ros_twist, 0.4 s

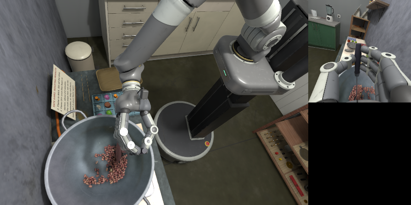R 560 380 440, -6 98 -21, 97 10 21, 9, tips 0 -22 175, 30 11 178, 0 11 177, -30 11 177. Base. Camera 615 505 950, -21 -47 -86, -98 11 18

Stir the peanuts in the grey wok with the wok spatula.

twist: {linear: {x: 0.071, y: -0.012, z: -0.025}, angular: {x: 0.14, y: -0.35, z: 0.05}}
gripper: {position: 0.000}
thumb: {thumb_x: 0.000, thumb_y: 0.000, thumb_z: 0.000}
index: {index_x: 0.000, index_y: 0.000, index_z: 0.000}
middle: {middle_x: 0.000, middle_y: 0.000, middle_z: 0.000}
ring: {ring_x: 0.000, ring_y: 0.000, ring_z: 0.000}
cmd_vel: {linear: {x: 0.000, y: 0.000}, angular: {z: 0.000}}
